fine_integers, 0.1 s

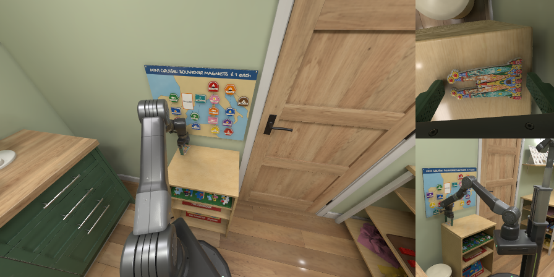R 586 -409 17, 2 -3 -100, 61 -79 3, 104. Base. Head -40 40. Camera -102 -57 742, 59 -49 -64, -64 -77 0
58629,-40899,1664,29453,9962,205,10369,0,0,0,-6987,6942

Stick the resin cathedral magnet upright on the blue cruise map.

58483,-40805,1421,29667,10036,74,10369,-14,-6,0,-6978,6941
